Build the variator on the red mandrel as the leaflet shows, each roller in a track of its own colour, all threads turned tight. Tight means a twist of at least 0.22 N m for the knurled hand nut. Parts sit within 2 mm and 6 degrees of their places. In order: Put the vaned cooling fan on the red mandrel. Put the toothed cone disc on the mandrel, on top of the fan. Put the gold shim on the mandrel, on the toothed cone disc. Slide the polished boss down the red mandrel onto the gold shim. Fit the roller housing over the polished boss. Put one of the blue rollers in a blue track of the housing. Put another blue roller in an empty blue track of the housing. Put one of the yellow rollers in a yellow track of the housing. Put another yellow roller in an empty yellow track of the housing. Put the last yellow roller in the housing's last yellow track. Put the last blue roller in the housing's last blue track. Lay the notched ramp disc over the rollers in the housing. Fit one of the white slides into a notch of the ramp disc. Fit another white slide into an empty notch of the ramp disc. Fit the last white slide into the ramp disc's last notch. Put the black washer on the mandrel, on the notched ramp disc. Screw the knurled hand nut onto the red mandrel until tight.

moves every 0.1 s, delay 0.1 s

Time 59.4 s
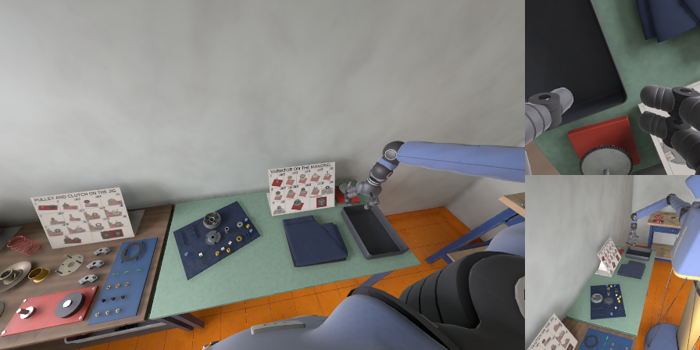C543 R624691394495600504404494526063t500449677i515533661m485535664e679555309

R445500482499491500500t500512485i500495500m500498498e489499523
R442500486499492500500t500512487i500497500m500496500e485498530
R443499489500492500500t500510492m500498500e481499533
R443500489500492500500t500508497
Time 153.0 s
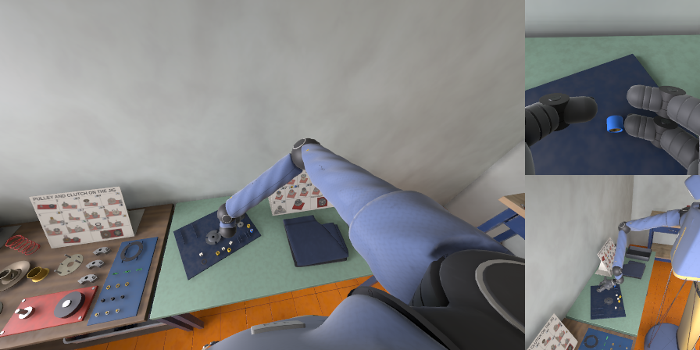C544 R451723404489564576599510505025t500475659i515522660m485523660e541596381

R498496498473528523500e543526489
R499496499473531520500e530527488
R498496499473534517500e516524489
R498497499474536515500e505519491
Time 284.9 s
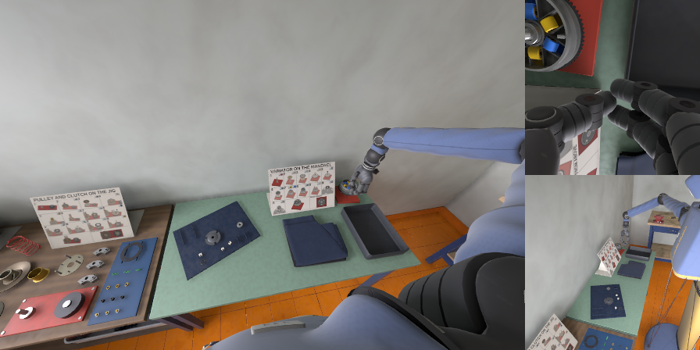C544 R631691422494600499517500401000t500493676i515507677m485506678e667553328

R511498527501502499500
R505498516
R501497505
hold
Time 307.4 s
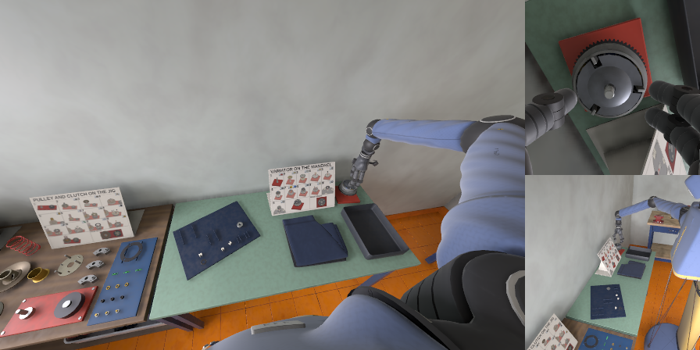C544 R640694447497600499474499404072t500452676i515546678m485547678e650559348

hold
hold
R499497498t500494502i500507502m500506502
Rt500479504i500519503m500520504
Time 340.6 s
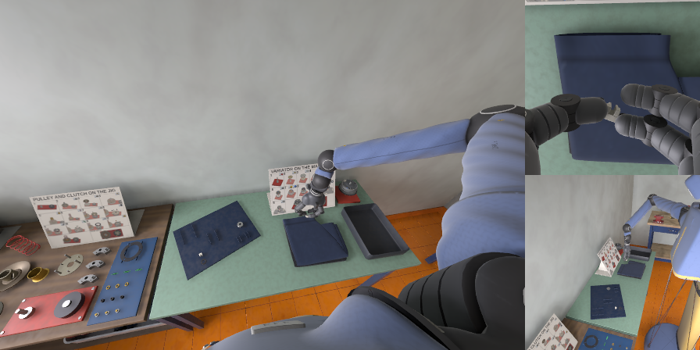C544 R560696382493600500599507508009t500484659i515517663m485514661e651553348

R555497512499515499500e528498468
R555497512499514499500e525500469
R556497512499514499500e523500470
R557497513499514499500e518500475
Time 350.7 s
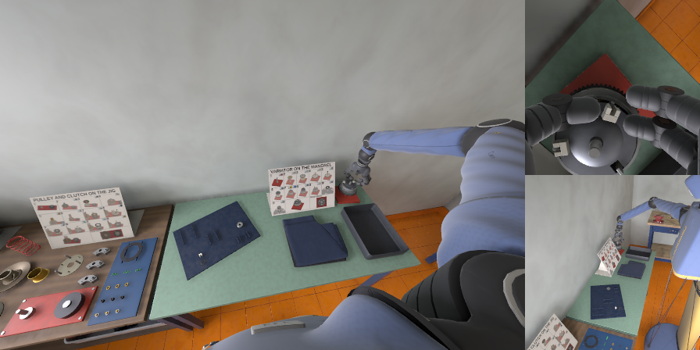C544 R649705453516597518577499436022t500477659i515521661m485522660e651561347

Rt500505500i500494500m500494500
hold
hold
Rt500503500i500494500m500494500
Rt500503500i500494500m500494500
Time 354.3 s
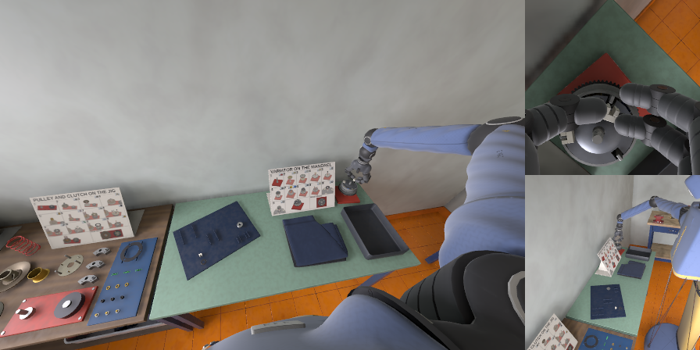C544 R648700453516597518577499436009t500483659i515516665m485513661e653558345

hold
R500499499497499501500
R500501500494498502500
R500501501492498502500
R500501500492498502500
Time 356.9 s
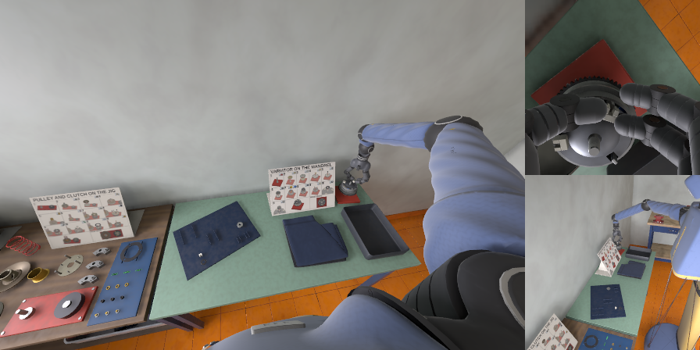C544 R650705454510599497580490441009t500483659i515516665m485513661e636564359

R497499498504500494500
R498499498503500496500
hold
hold
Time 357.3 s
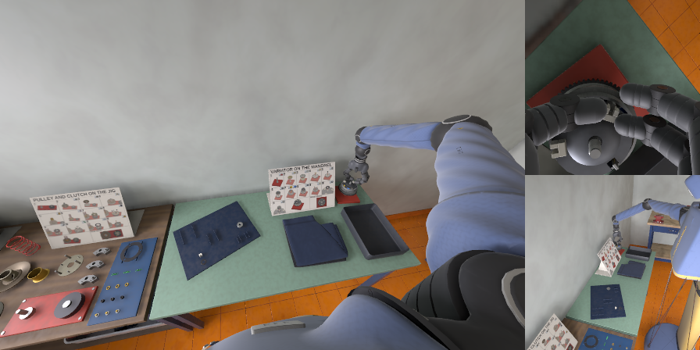C544 R649706453518598501579486441009t500483659i515516665m485513661e639563358

hold
R500496499498500503500
R501495499496500506500
R501494499496500508500
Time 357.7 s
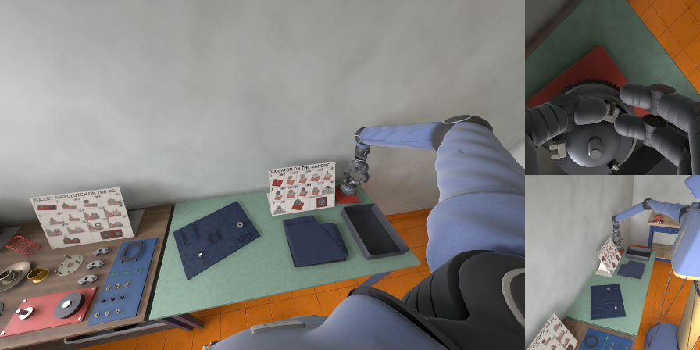C544 R649705453517599501579487441009t500483659i515516665m485513661e639563358

R501495499496500507500
hold
R499499499
R499500497502500497500
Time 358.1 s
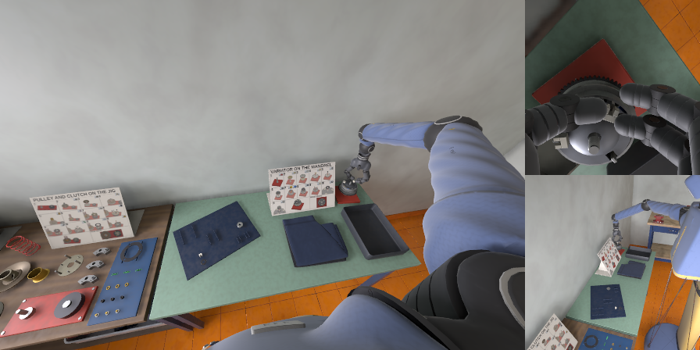C544 R650704454508600495581491441009t500483659i515516665m485513661e635565360

R499500497503500495500
R498500496504500493500
R497501497505500493500
R498500498503500495500
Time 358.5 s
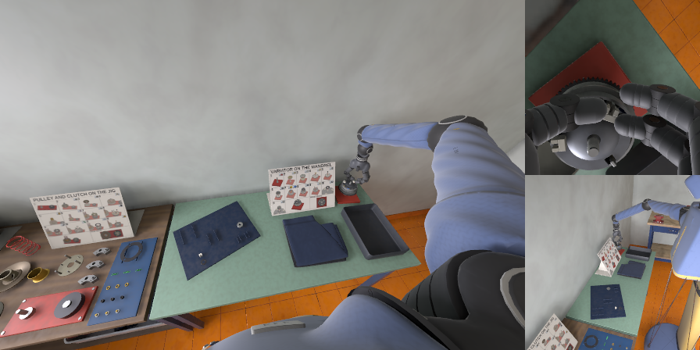C544 R650705453514599499580488441009t500483659i515516665m485513661e638564358

hold
hold
hold
Rt500502499i500503501m500497499
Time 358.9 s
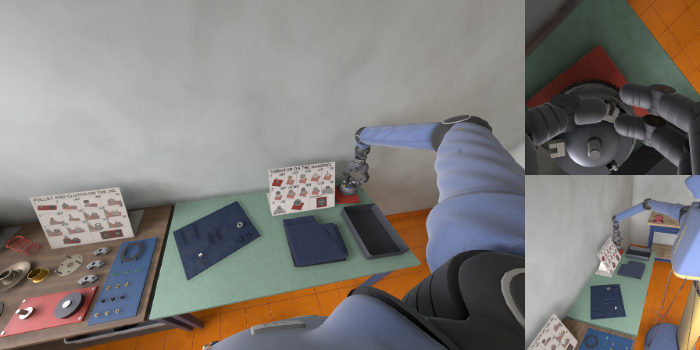C544 R650706453518598501579486441009t500483659i515516665m485513661e639563358

Rt500501500i500501501m500499500
Rt500499500i500501500m500501500
Rt500498500i500501499m500502500
Rt500496500i500503499m500504500
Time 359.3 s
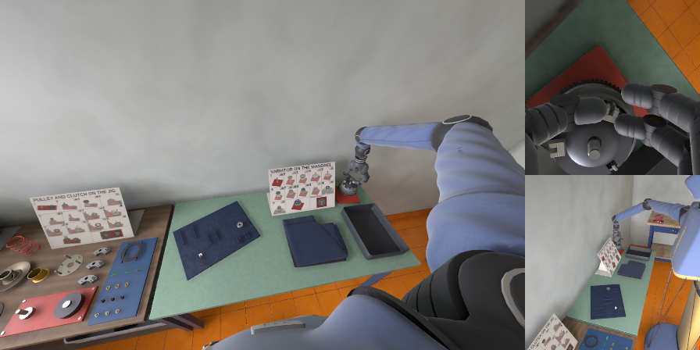C544 R650706453518598501579486441010t500483659i515518666m485513661e639563357

Rt500494500i500507499m500507500
Rt500496500i500506497m500507500
Ri500503497
Ri500500497
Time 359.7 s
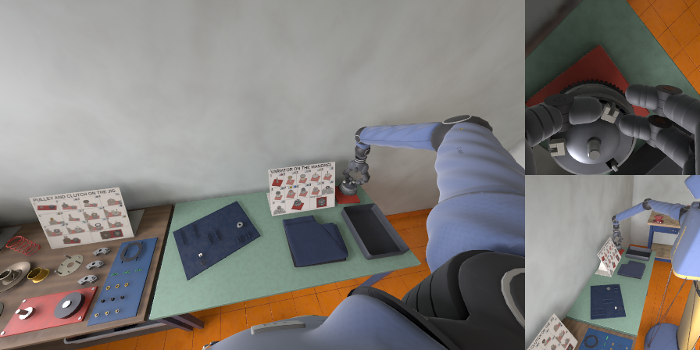C544 R650706453518598501579486441020t500478659i515522664m485519661e639563357

Ri500498498
Rm500500499
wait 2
R499497498
R499496498
R499491499e494499504
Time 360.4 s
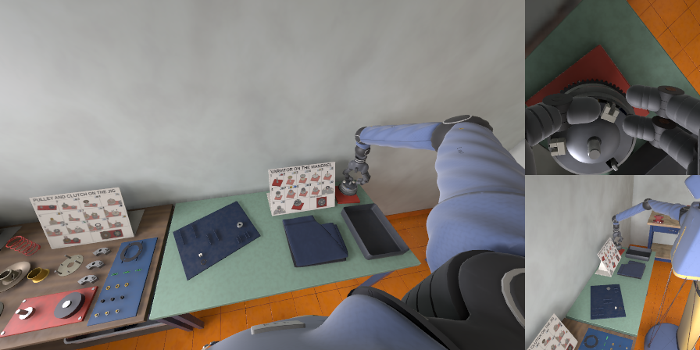C544 R650705453518598501579486441021t500477659i515522661m485521660e639563357

R499485499e496496503
R499480499e498494501
R499481498
R499487498500500500500
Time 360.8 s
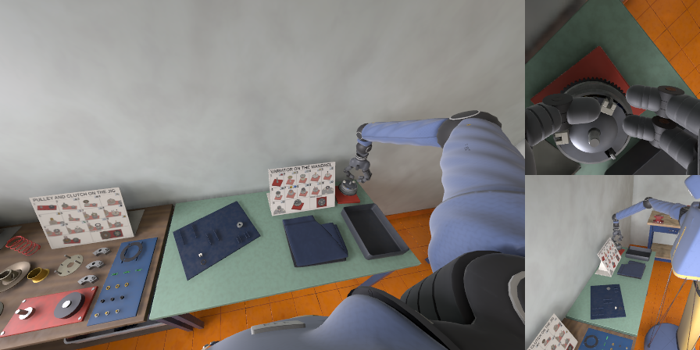C544 R650700453518598502579486441021t500477659i515521661m485521660e640560356

hold
hold
hold
R496493491500502500500
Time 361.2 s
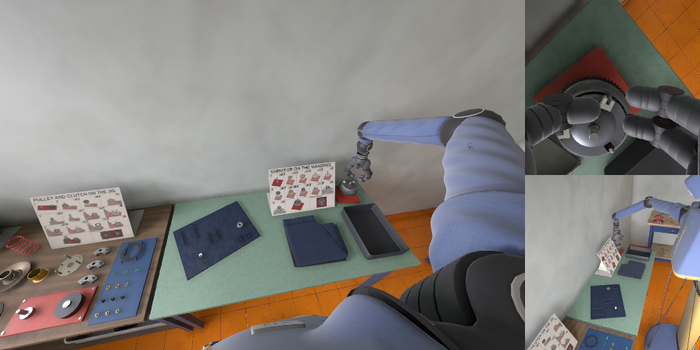C544 R649698453518598502579486441021t500477659i515521661m485521660e641558356

R491488482501504500500
R485487467501506500500
R480492456501509501500
R475494449501511502500
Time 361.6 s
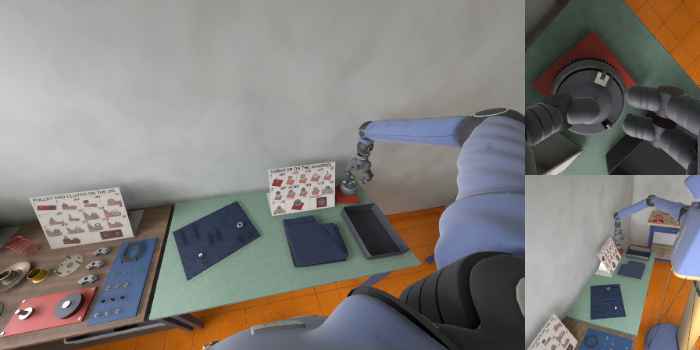C544 R645695444519598502575487436021t500477659i515521661m485521660e648555351

R474495447501512502500
R473495447501512501500
R472496447501512501500e518498479
R468496449501512502500
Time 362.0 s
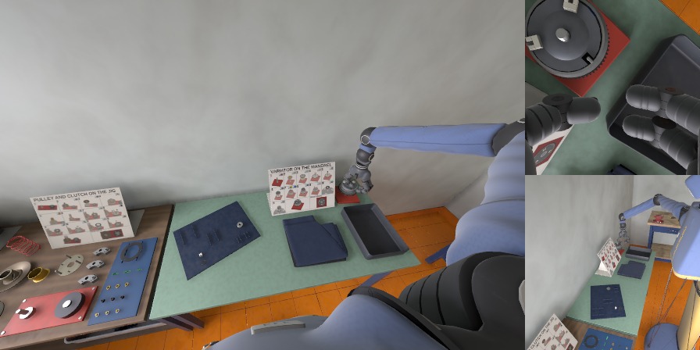C544 R635693423518598502564490423021t500477659i515521661m485521660e660554338

R464496452500513502500
R460497455500513502500
R455498460500513501500
R452498465500513501500
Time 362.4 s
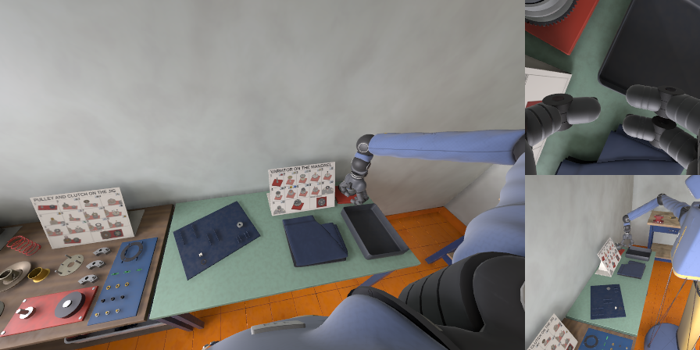C544 R620692404516599501549493413021t500477659i515521661m485521660e666554330

R449498470500513501500e490501514
R445500475501513502500e484502520
R443500481501512501500e481501525
R443500484500512501500
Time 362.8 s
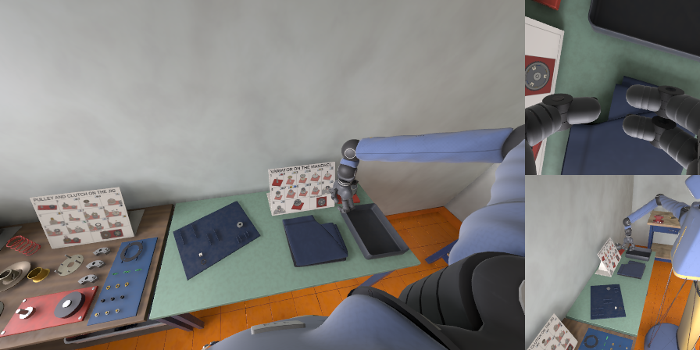C544 R599692393515599500532495405021t500477659i515521661m485521660e663554335

R442500485500512501500
R443500485500511501500
R442500486501511501500e470507530
R442500486501512501500e467505531
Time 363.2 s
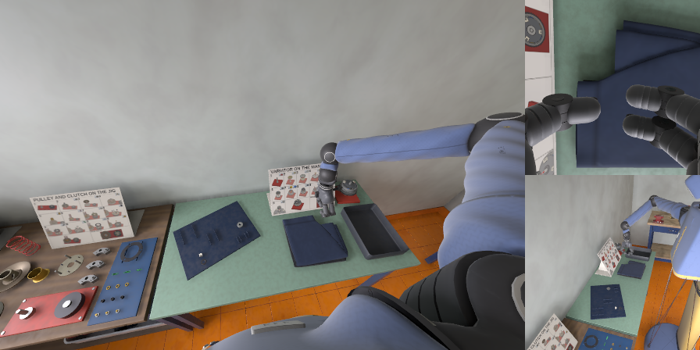C544 R575692386514599498516496401021t500477659i515521661m485521660e652557347

R441500486501512501500e466507530
R441499486501512501500e464508529
R443500485500511501500e461509528
R442501485500511501500e461509527
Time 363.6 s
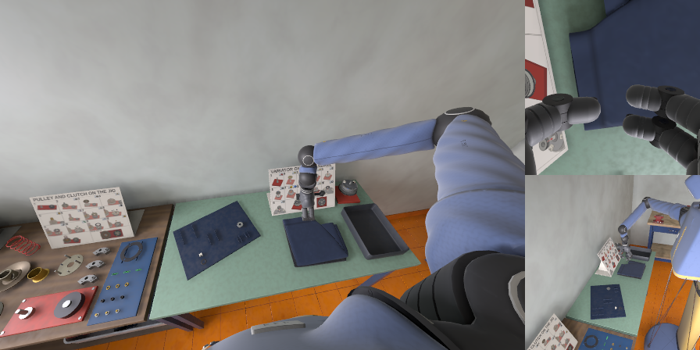C544 R552692381512599498498498400021t500477659i515521661m485521660e637559360

R441501485501512501500e457507527
R442502485501512501500e452499528
R442503485501512501500e449496527
R444505485501511501500e451505522
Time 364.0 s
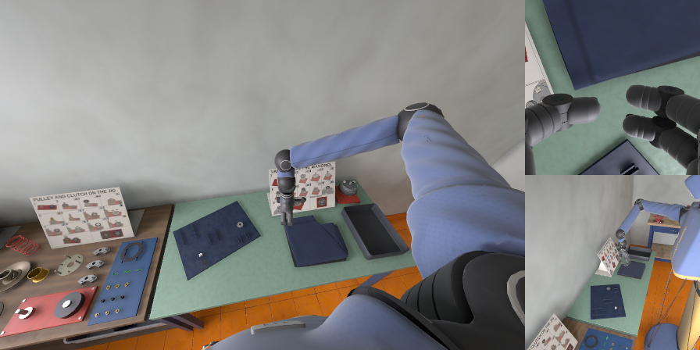C544 R528694375511599497481499402021t500477659i515521661m485521660e617560373

R443507483500512501500e453514518
R445508483500512501500e453518515
R444509483501512501500e451517514
R444511483501511501500e450520511
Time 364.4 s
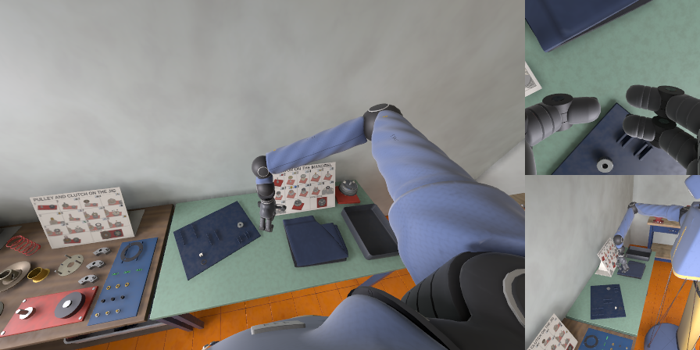C544 R505697368510599495465499406021t500477659i515521661m485521660e595564381

R444512482501511501500e451522508
R445514481501512501500e450517507
R446515481501512501500e444506507
R446514482501511501500e445504505
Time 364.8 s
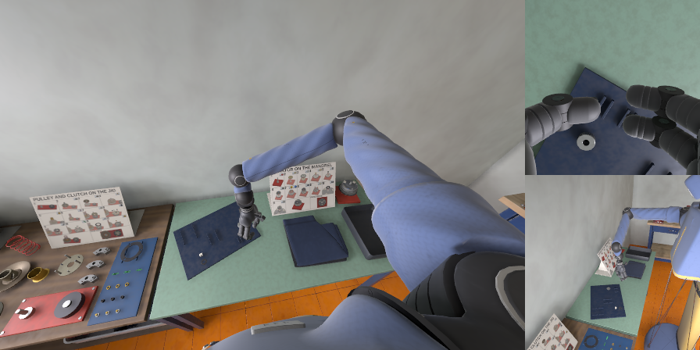C544 R483703361509599495449500414021t500477659i515521661m485521660e573572386

R446513482500511501500e448514500
R446515481500512501500e453521497
R447515481501512501500
R447515481501512501500
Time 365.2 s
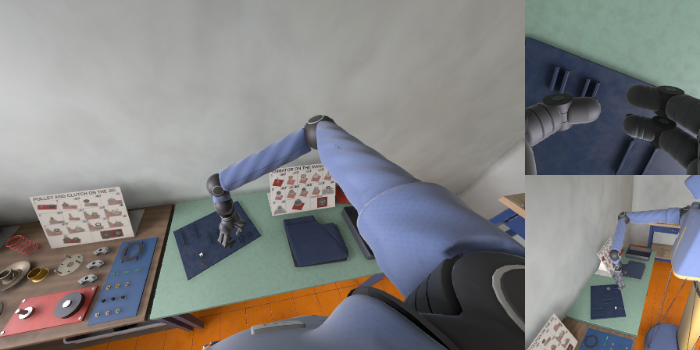C544 R461710354507600493435500424021t500477659i515521661m485521660e550576386

R447514482501512501500
R446514482501511501500e453521488
R446515481501511500500e452519486
R449514482501511500500e455520484
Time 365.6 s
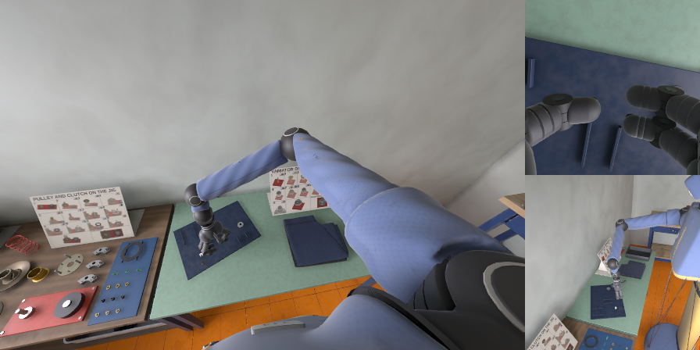C544 R438716346506600493423500436021t500477659i515521661m485521660e529586382

R454513483500510501500e462519484
R463509487500508501500
R475506491501506501500
R487503495
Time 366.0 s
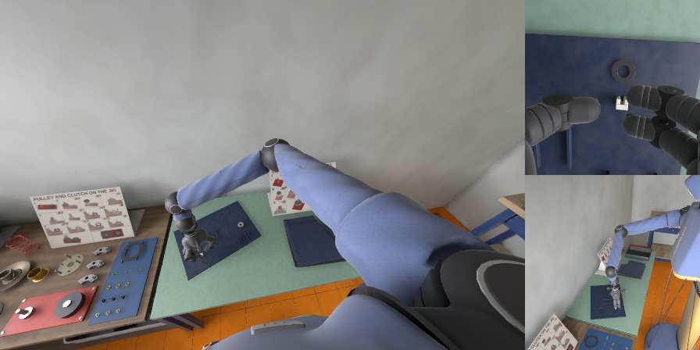C544 R421722340506600492415500447021t500477659i515521661m485521660e513593376

hold
R499499499
hold
hold
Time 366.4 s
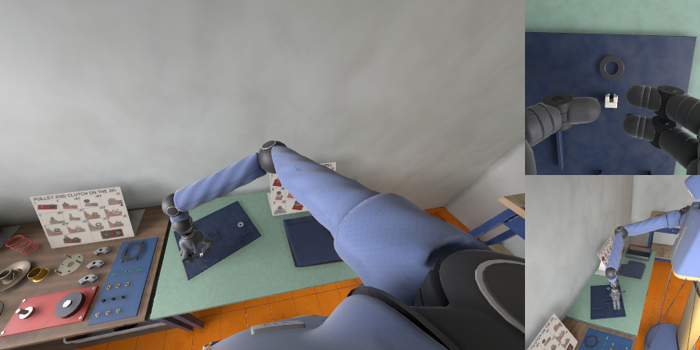C544 R419723340505600492415500448021t500477659i515521661m485521660e510594374

hold
R500499500
R500500500
hold
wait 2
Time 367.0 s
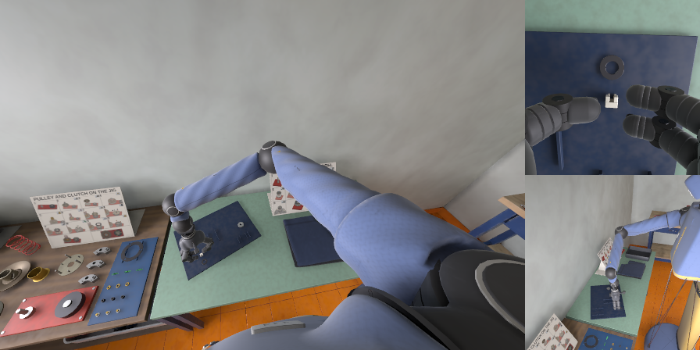C544 R419723340505600492415500448021t500477659i515521661m485521660e510595374

R500507499
R500515498500501500500
R500518498
R500514498
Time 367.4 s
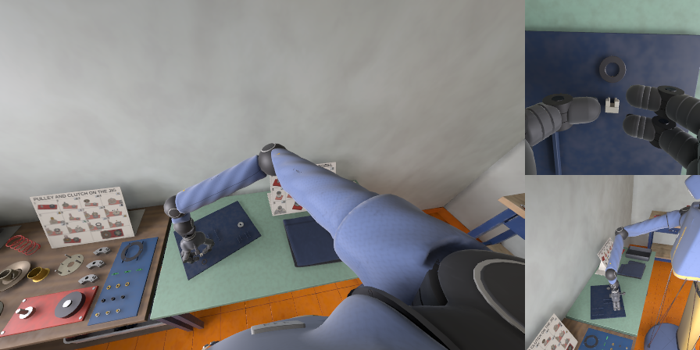C544 R419727340505600492414500448021t500477659i515521661m485521660e510597373

R500508499
hold
hold
hold
Rt500505500i500494499m500495500
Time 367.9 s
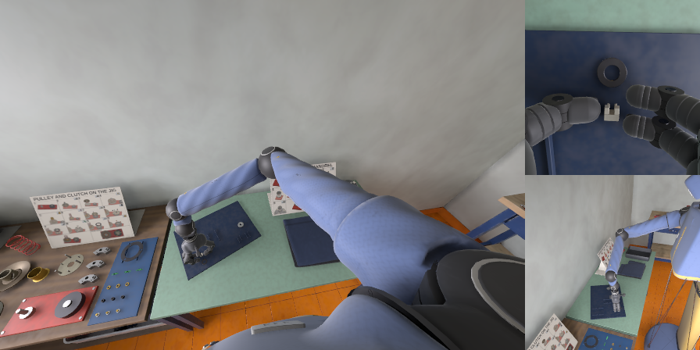C544 R419730340505600492414500449021t500477659i515521661m485521660e510599372

hold
hold
Rt500503500i500495500m500495500
Rt500503500i500495500m500495500
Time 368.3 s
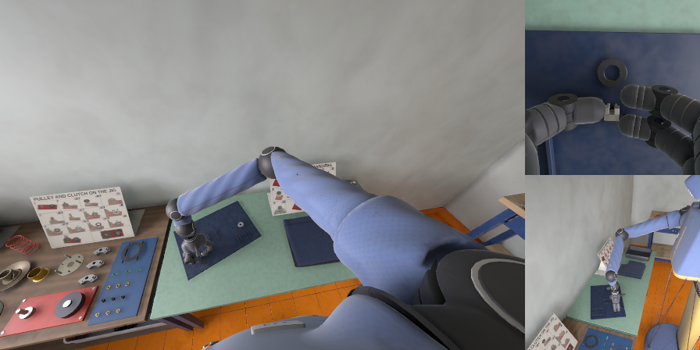C544 R419730340504600492414500449012t500482659i515516660m485517660e510599372

Rt500503500m500495500
Rt500504500i500495500m500495500
Rt500499500i500495501m500500499
Rt500499499i500495500m500500499
